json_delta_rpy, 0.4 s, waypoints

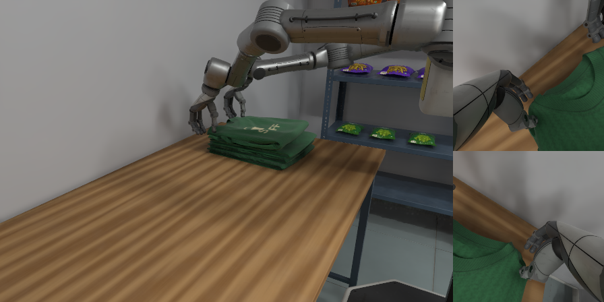R 813 -156 85, -23 2 -97, 97 -10 -23, 40, tips 14 23 134, 25 79 135, 7 79 135, -11 80 131. L 808 68 81, -24 2 -97, -97 7 24, 40, tips 14 -23 134, 25 -79 135, 7 -79 135, -11 -80 131. Base. Camera 103 1099 475, 48 -80 -36, -86 -52 0

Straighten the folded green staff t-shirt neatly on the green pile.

{"right": {"position": {"x": -0.7, "y": 0.1, "z": 4.1}, "rotation": {"roll": -0.1, "pitch": -0.3, "yaw": 0.0}, "thumb": {"thumb_x": -0.2, "thumb_y": -0.8, "thumb_z": 0.0}, "index": {"index_x": 0.0, "index_y": -1.1, "index_z": 0.0}, "middle": {"middle_x": 0.0, "middle_y": -0.6, "middle_z": 0.0}, "ring": {"ring_x": 0.0, "ring_y": 0.3, "ring_z": 0.0}}, "left": {"position": {"x": -0.6, "y": 0.2, "z": 3.9}, "rotation": {"roll": -0.2, "pitch": -0.6, "yaw": 0.0}, "thumb": {"thumb_x": -0.3, "thumb_y": 0.7, "thumb_z": 0.0}, "index": {"index_x": 0.0, "index_y": 0.7, "index_z": 0.0}, "middle": {"middle_x": 0.0, "middle_y": 0.7, "middle_z": 0.0}, "ring": {"ring_x": 0.0, "ring_y": 0.7, "ring_z": 0.0}}, "base": {"forward": 0.2, "left": 0.0, "turn_left": 0.0}}
